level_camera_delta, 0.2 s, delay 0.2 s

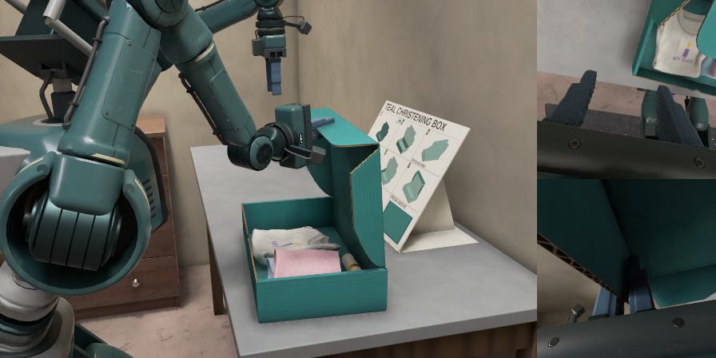R 105 200 998, 70 -4 72, 4 100 1, 7. L 6 153 1230, 1 100 1, 15 1 -99, 60. Base. Camera 497, -1 29 96, 100 4 0

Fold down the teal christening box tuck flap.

R502506501501500497501 L500500500 B500500500
